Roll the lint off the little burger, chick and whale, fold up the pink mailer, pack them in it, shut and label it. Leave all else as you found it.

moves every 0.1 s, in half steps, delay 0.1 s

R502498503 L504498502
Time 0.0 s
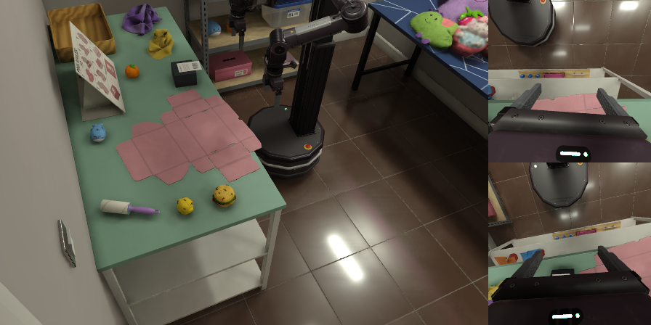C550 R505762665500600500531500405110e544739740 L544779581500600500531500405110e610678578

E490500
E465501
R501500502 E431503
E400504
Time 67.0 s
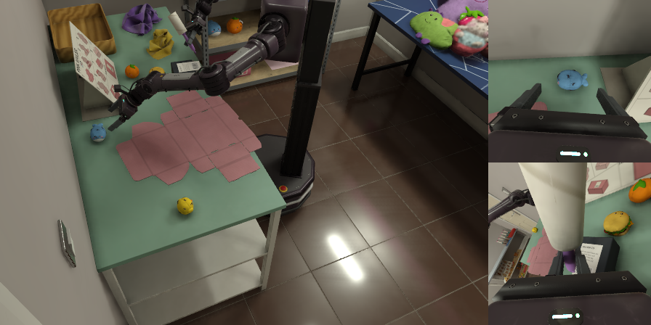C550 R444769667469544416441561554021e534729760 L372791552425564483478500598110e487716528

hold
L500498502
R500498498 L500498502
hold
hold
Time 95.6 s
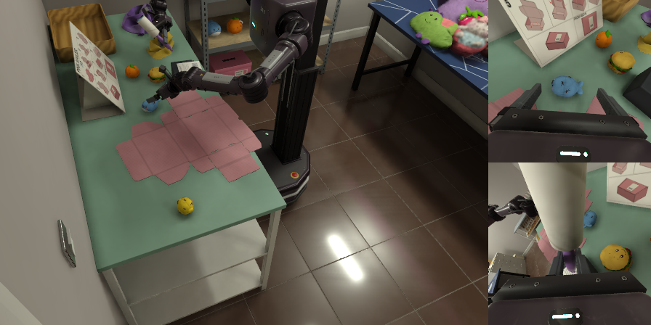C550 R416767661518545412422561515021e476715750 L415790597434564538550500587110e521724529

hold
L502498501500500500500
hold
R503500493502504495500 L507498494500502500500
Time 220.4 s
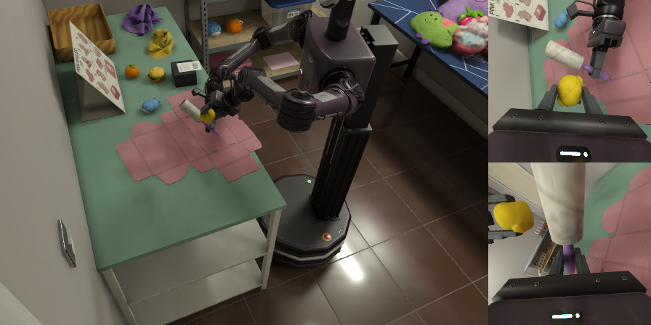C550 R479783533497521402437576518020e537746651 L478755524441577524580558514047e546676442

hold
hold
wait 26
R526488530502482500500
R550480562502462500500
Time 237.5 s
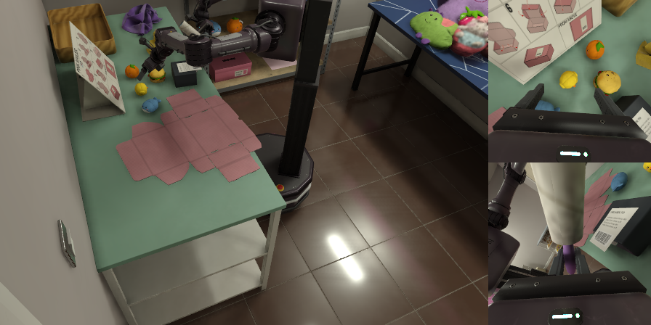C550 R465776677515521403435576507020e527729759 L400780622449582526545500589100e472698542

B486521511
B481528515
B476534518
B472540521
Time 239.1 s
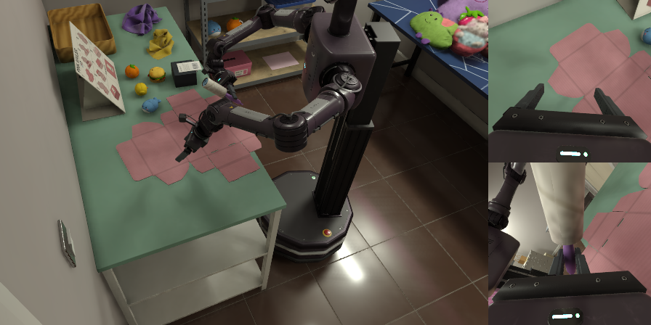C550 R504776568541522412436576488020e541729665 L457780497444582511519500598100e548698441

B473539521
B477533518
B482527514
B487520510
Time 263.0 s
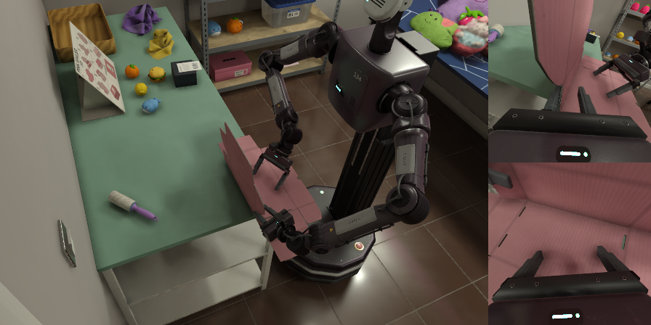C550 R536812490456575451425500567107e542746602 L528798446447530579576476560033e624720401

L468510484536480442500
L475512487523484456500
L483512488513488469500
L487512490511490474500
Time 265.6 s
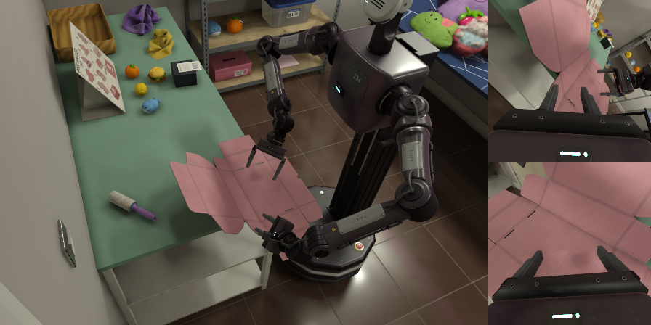C550 R530802496465570437410493542104e539736613 L529791432455551573547444568043e626710398

R435474564479440498460 L496522601432538506500e429446513
R428486556477442492460 L496524596434542502500e408452526
R421498551478446490460 L497522597435548498500e390464544
R415512546480454491460 L498520600438554493500e368470569
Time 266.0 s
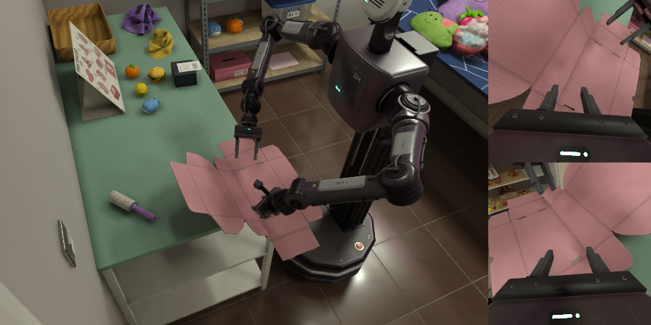C550 R514798509498559419400498501057e543720627 L528796454472582549571483568043e613698401

R413522541483460495460 L498522600441556490500e356468597
R411530535486468496465 L496548581456542492500
R410534531490476498500 L496578559475524493500
R422536514494486498500 L499580532491510496500
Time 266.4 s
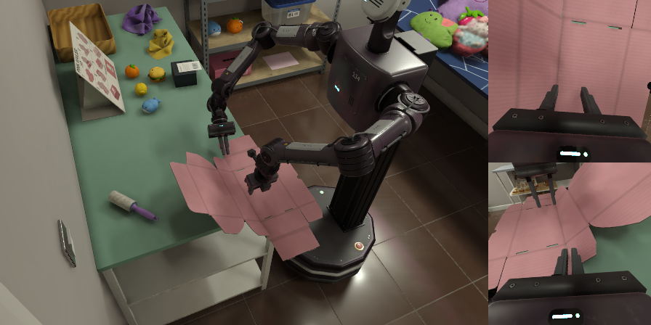C550 R496802518521549415403500475007e535722616 L527802472489597523590500544043e585693419

R434536496 L503564508
R473524471 L505536498
R519488502500500500500 L502502501500500500500
hold
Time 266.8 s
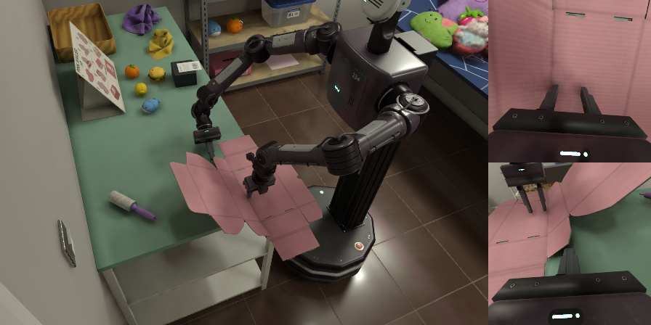C550 R484809516528546416405501469000e528727598 L526813475492598519592500540043e579699425

hold
hold
hold
R488510493501500503500 L503506497502498501500
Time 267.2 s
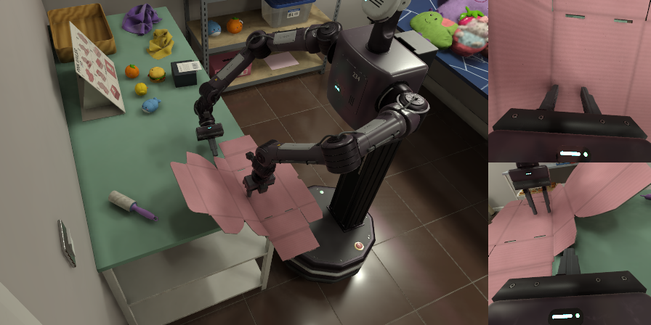C550 R485807520528546416405501469000e529725603 L526813476492598519592500540043e578699426

R479518489503500503500 L507512499
R495512467 L509518499502498501500
R520500450 L509522499
R534480467506502502500
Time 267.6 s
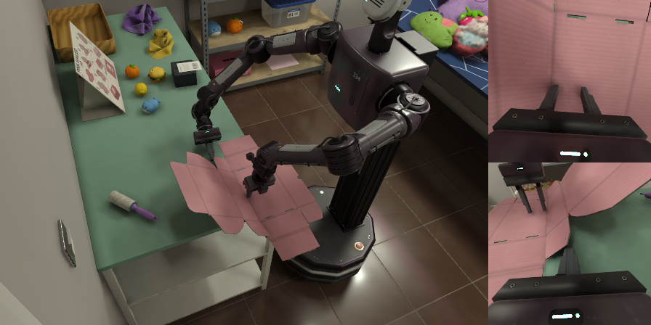C550 R483810516528547416405500469000e527727597 L526813476491598520591500541043e579699425

R535458495511506505500
R539454501514506504500
R542460494514506504500
R543470481514508504500
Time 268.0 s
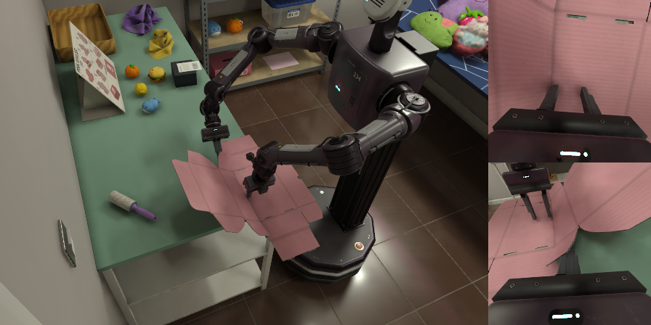C550 R492802512523555419404500472000e530722607 L526813476491598520591500541043e579699425

R545478471514510504500
R544490464514512502500 L509522499
R539498460514514502500
R532508455516516503500
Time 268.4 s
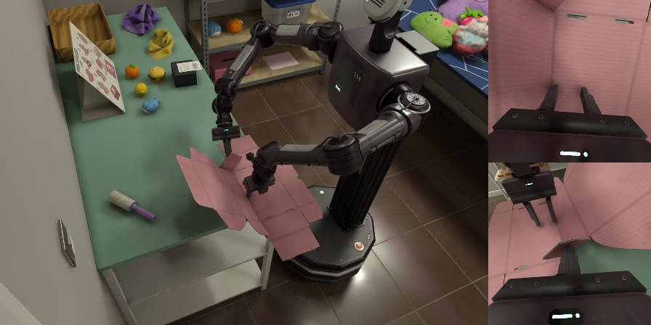C550 R501799506515564424402500481000e532719613 L526813476491598520591500541043e579700425

R527516453516518503500
R519522456517524501500
R509524460515530500500
R502526466513526499500
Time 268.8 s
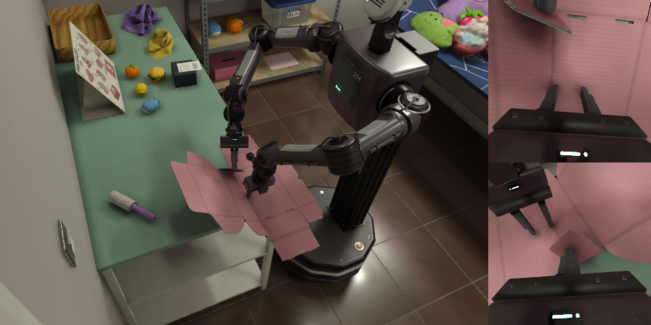C550 R506802497502573431400500497000e531722609 L526813476491598520591500541043e579700425

R496520479509516499500
R495490515496490500500
R497462553482466501500
R486464562478466499500
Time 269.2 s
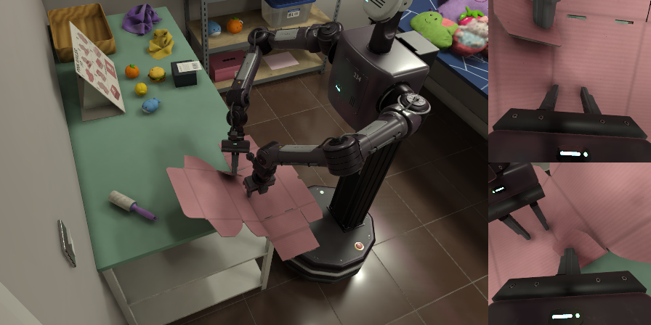C550 R505803496501574432400500499000e530723606 L526813476491597520591500541043e579699425

R476482551481476498500
R469492541484482497500
R471492537486484498500
R480484537492490499500
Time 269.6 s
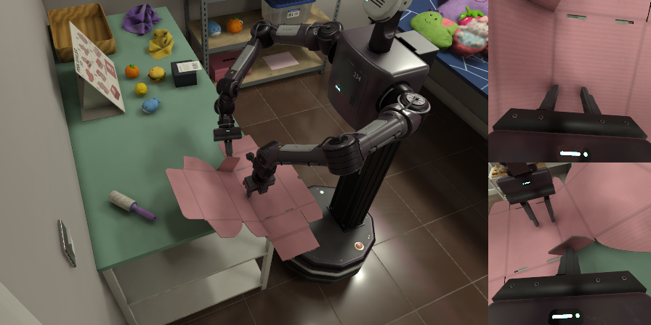C550 R500799507514563424402500481000e532720614 L526813476491598520591500541043e579700425

R495478537494498498500
R533488545481504498500
R569504556467510496500
R586510563460512496500
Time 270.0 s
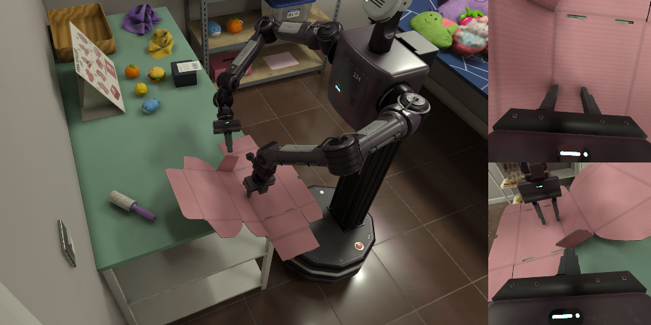C550 R503797517516554417402499481000e537718620 L526813476491598520591500541043e579699425

R586510563459512495500
R586510563459512495500
R586510563458512497500
R585508565456512496500
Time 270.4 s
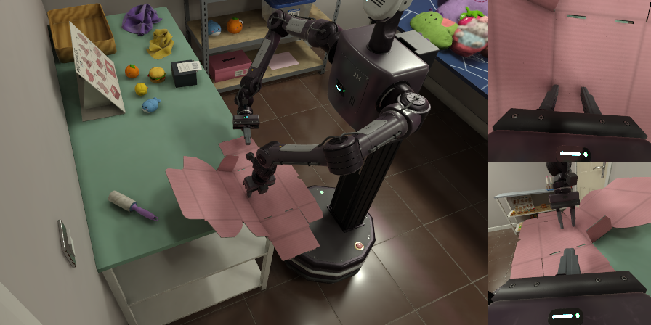C550 R521799531509526404401497490000e551718634 L526813476491598520591500541043e579700425

R586508568457510494500
R587510566459510495500
R583516564460510496500
R571542552468506497500
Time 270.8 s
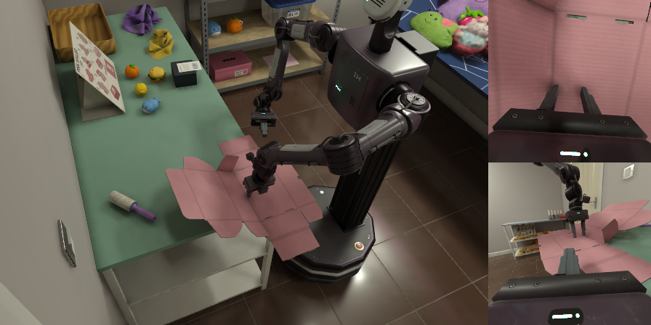C550 R539801546501495400400499499000e559726636 L526813476491598520591500541043e579700425

R553572534481504498500
R534592508
R520596478
R519562436
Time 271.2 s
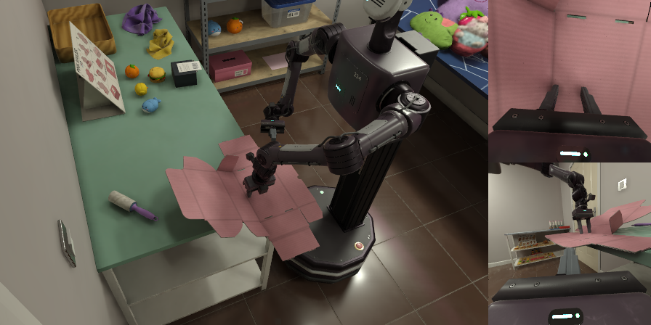C550 R549817552499483401400499501000e574748628 L526813476491598520591500541043e579700425

R526522404
R532500392
R533494392
R533492394
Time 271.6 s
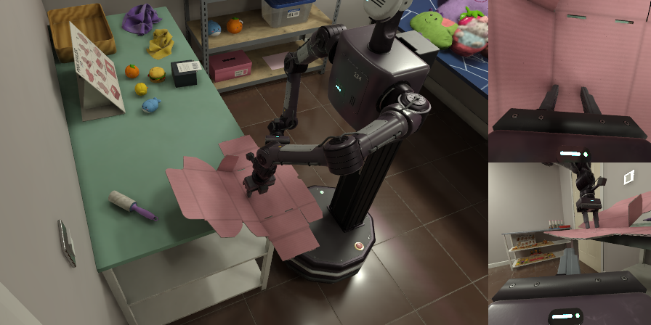C550 R555821532499483402400500501000e572757618 L526813476491598520591500541043e579700425

R530486400503500499500
R519462436512506498500
R507440479524512500500
R496438500531516498500
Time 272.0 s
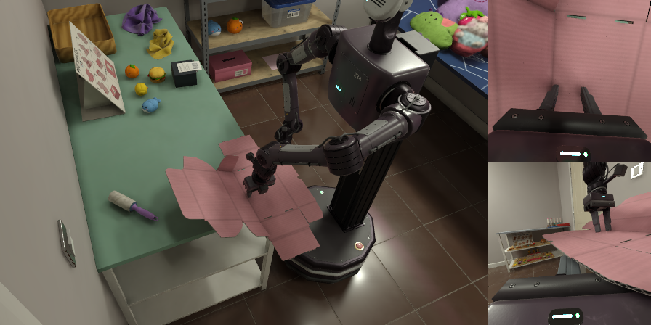C550 R560816515495489401400500505000e563755615 L526813476491598520591500541043e579700425

R488440497532516496500
R476444490532516496500
R468448484537514496500
R457454479540512493500
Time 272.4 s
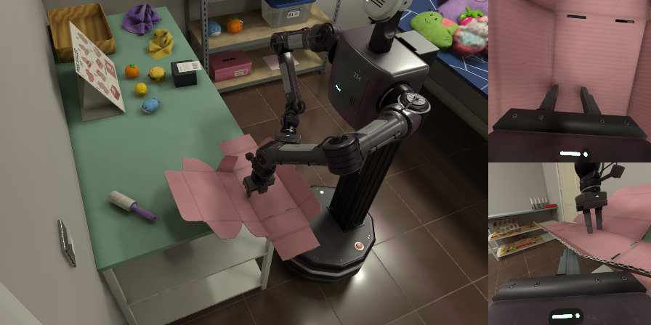C550 R556805514483516403401500517000e555737627 L526813476492598520591499541043e579699425

R450464474541512491500
R445478470541508491500
R444490469542502490500e464470487
R445502472543500490500
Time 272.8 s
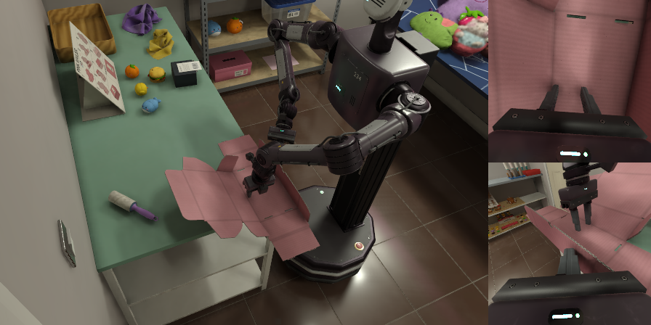C550 R548799510479544413403500524000e551726631 L526813476491598520591500541043e579700425

R455510478538502492500
R499500497503502499500
R543486516464500508500
R565496530450498511500
